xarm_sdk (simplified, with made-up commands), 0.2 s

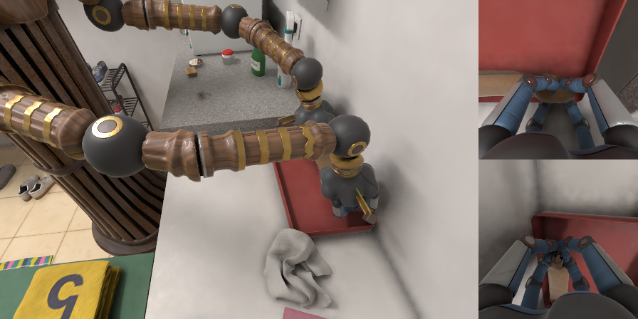R 986 -44 859, 28 13 -95, -91 35 -23, 3, tips 0 -12 174, 9 -1 173, 0 11 174, -12 -4 174. L 879 187 860, 28 13 -95, -91 36 -22, 12, tips 0 17 175, 12 2 172, 0 -15 174, -11 0 172. Base. Camera 834 -444 1419, -26 62 -74, 94 33 -5
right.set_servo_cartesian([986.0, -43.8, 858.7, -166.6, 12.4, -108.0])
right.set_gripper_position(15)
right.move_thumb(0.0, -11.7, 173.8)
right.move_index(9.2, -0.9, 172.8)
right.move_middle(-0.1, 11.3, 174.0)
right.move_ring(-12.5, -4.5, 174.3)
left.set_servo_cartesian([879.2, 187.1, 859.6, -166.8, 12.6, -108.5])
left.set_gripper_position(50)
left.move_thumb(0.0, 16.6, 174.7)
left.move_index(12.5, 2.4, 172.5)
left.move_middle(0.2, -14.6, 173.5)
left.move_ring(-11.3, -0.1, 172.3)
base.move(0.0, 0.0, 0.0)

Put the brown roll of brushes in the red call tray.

right.set_servo_cartesian([986.9, -43.4, 854.9, -166.5, 12.4, -108.0])
right.set_gripper_position(0)
right.move_thumb(0.0, -2.0, 167.7)
right.move_index(-7.3, -0.4, 161.8)
right.move_middle(-0.4, -7.7, 161.5)
right.move_ring(6.1, -0.2, 162.0)
left.set_servo_cartesian([880.6, 187.9, 855.9, -166.7, 12.7, -108.4])
left.set_gripper_position(0)
left.move_thumb(0.0, 5.4, 167.9)
left.move_index(-2.3, -0.4, 162.9)
left.move_middle(-0.3, 2.1, 163.3)
left.move_ring(2.3, 0.1, 163.4)
